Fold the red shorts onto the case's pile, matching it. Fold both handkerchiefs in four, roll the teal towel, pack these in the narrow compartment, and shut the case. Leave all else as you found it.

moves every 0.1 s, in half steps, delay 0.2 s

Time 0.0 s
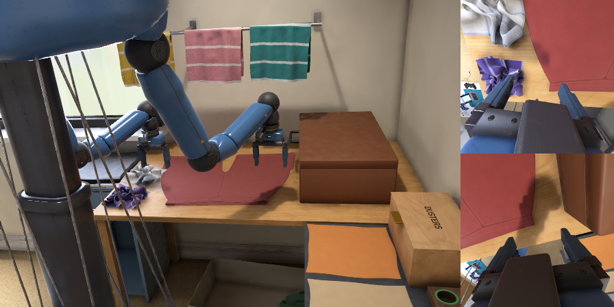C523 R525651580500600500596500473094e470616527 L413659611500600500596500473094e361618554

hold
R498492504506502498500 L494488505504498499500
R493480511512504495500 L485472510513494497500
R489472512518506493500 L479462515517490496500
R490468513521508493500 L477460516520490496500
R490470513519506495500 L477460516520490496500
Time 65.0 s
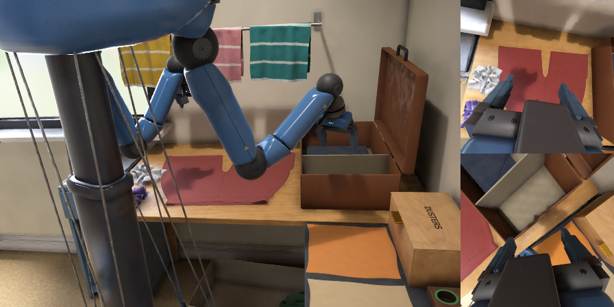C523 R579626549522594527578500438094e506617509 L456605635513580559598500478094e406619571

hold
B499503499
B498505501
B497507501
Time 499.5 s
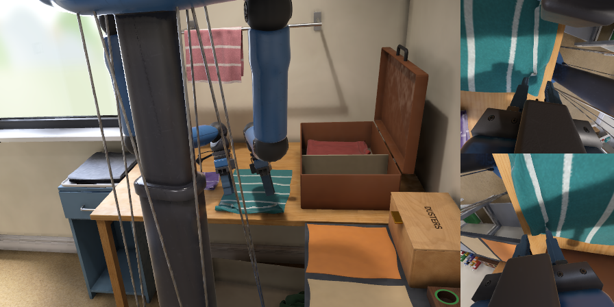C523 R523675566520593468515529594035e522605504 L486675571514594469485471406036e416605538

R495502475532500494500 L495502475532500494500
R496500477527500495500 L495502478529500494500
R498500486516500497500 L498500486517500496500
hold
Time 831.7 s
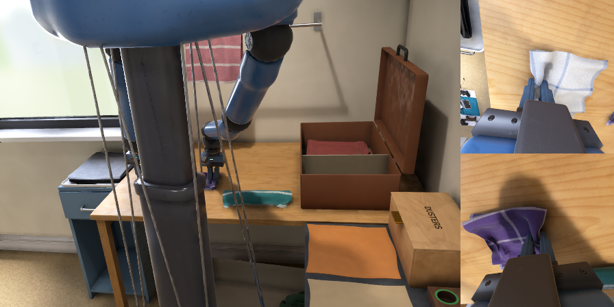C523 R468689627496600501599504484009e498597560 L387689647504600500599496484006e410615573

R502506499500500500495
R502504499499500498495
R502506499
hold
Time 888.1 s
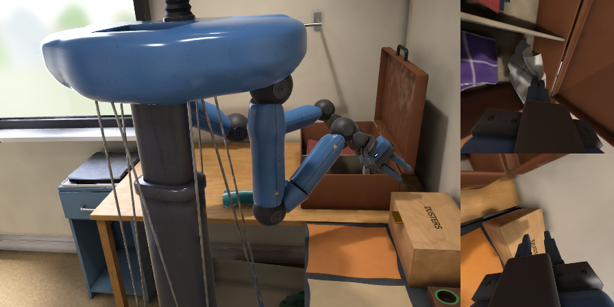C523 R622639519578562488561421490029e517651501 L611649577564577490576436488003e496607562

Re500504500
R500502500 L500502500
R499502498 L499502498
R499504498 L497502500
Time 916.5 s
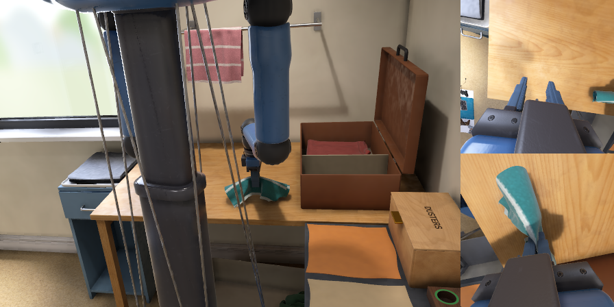C523 R511674586502600507516493598008e522603504 L412637616504598520599499484041e424602529

R500496500
R500478503503500500500
R499462506
R501456507504500499500
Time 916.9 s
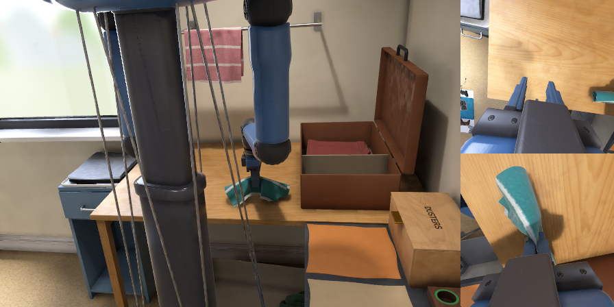C523 R511672586502600508516492598008e522603503 L412637616504598520599499484041e424602529

R501454507504500499500
R499454506504500499500
R501454507504500499500
R502456509506500501500
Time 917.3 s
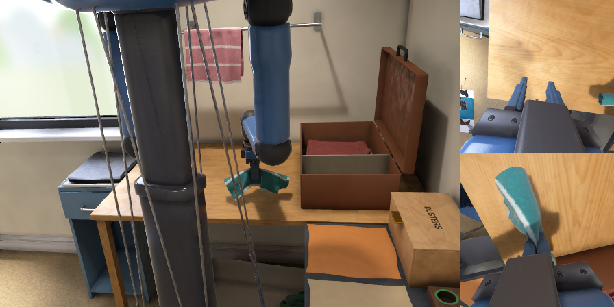C523 R511663587502599511516489598008e522603502 L412637616504598520599499484041e424602529

R502454509506500501500
R503454510504500499500
R506454511506500498500
R507454512507500499500
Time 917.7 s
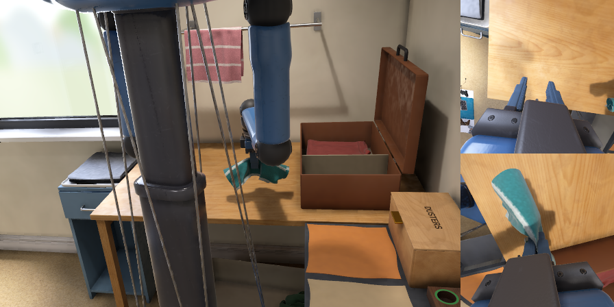C523 R511653589502599515516485598008e522603502 L412637616504598520599499484041e424602529

R507452512507500499500
R509452514509500498500
R509452514509500498500
R507452512507500499500
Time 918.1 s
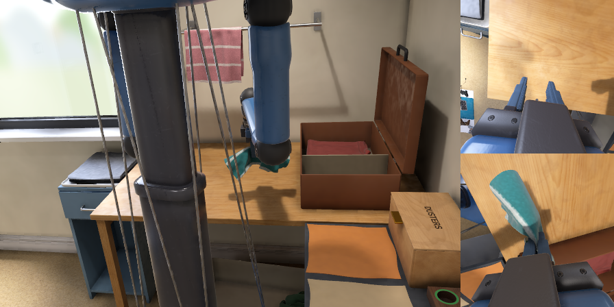C523 R513643592503598520515480597008e522603503 L412637616504598520599499484041e424602529

R506456511507500499500
R504474507
hold
hold
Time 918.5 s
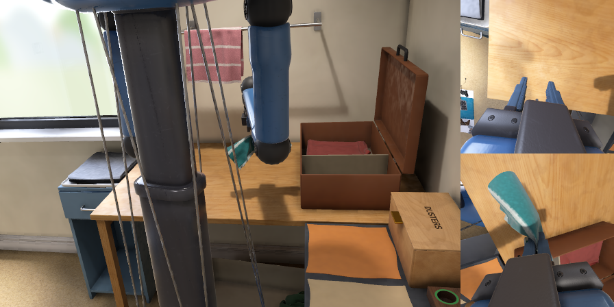C523 R515633594504597526515474595008e521603505 L412637616504598520599499484041e424602529

hold
hold
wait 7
R524494498502500499500
R549490496504502499500
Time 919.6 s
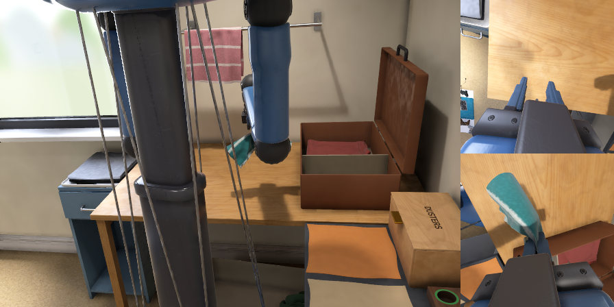C523 R515633595504597525515474595008e521603505 L412637616504598520599499484041e424602529

R557490497
R557490497504502499500
R557488497 L500500500
R556490495503502497500
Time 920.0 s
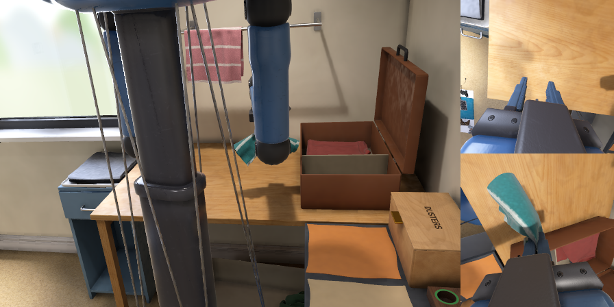C523 R525631594504596528516472595008e522603503 L412637616504598520599499484041e424602529

R556490495503504497500
R555492494
R555494494502502499500
R556496492502502499500
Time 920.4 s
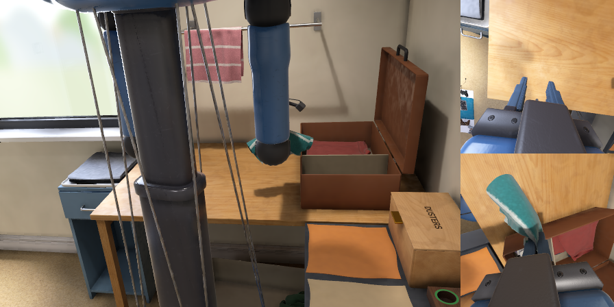C523 R537629593506595530518470594008e522603503 L412637616504598520599499484041e424602529

R555498491502502499500
R552498491
R552498491500502500500
R554500489
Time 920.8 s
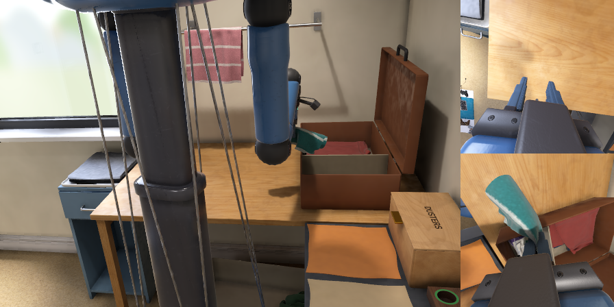C523 R549629592506595531519469593008e522603504 L412637616504598520599499484041e424602529

R554500489500502500500
R552500491
R552502491499502498500
R552502491499504498500
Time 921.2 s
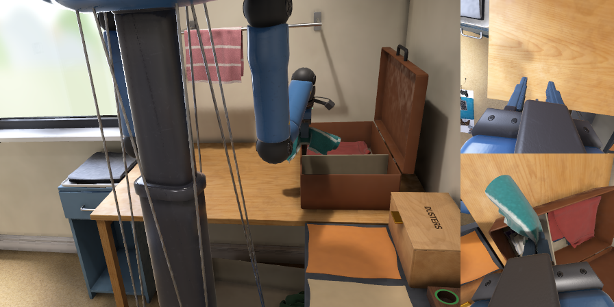C523 R561628590506595530520469593008e524603506 L412637616504598520599499484041e424602529

R551506489497502500500
R551510489496502501500
R552512488496502501500
R551514489496502501500
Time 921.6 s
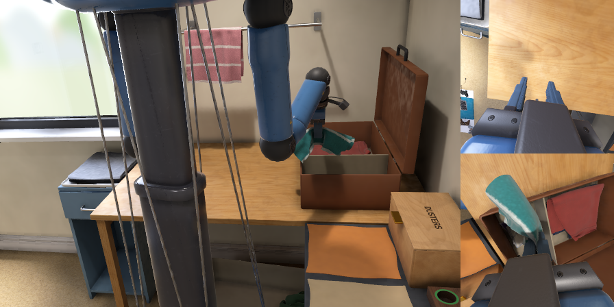C523 R572630587506596529521471593008e527603510 L412637616504598520599499484041e424602529

R551516489494502499500
R552514491494502499500
R551514489496502501500
R546514490496500501500
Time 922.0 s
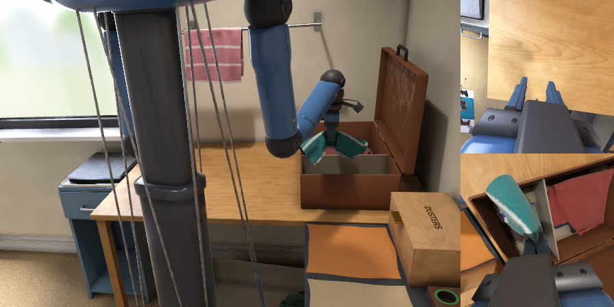C523 R584633585506597525523474594008e532602514 L412637616504598520599499484041e424602529

R529508494
hold
hold
hold
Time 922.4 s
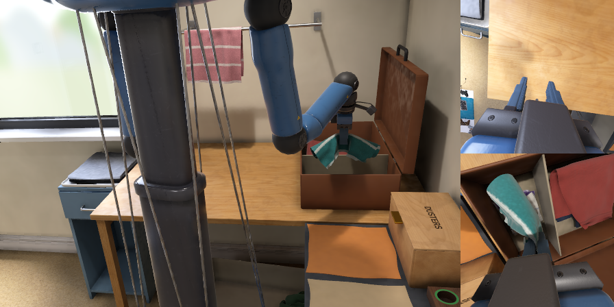C523 R592636584505597523523477595008e535601516 L412637616504598520599499484041e424602529

hold
hold
R498500501
hold
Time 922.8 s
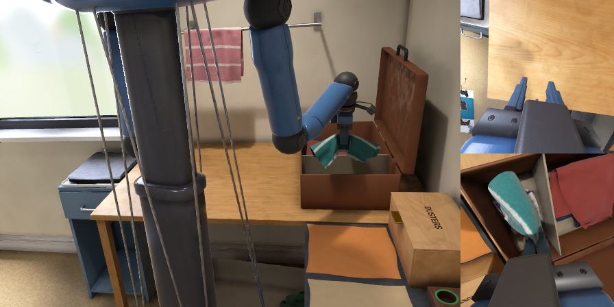C523 R592635584506597523523477595008e535601516 L411637616504598520599499484041e424602529

hold
hold
hold
hold
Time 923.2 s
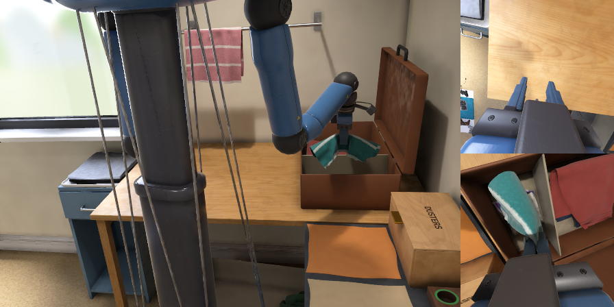C523 R592636584506597523523477595008e535601516 L412637616504598520599499484041e424602529

hold
hold
hold
hold
